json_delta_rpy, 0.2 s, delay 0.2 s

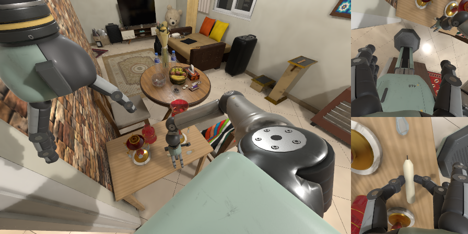R 422 -300 66, 5 -12 -99, -90 42 -10, 13, tips 0 -16 144, 23 87 141, 0 14 145, -23 78 145. L 336 -28 671, 0 0 -100, 0 -100 0, 126, tips 0 76 145, 23 -74 147, 0 -74 147, -23 -74 147. Base. Camera 116 -52 862, 52 -42 -74, -63 -78 0

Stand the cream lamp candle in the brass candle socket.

{"right": {"position": {"x": 5.7, "y": 22.5, "z": 24.6}, "rotation": {"roll": 10.2, "pitch": -3.4, "yaw": -16.1}, "grip": 0.00, "ring": {"ring_x": 0.0, "ring_y": -1.8, "ring_z": 0.6}}}
